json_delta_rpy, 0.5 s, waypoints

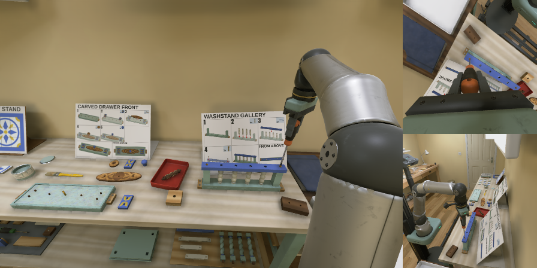R 533 -149 294, 0 0 -100, -61 79 0, 31. Camera 22 154 584, 86 3 -52, 4 -100 0

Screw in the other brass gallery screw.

{"arm": {"position": {"x": 0.2, "y": -0.9, "z": 1.0}, "rotation": {"roll": -0.1, "pitch": 0.0, "yaw": 66.7}, "grip": 0.20}}
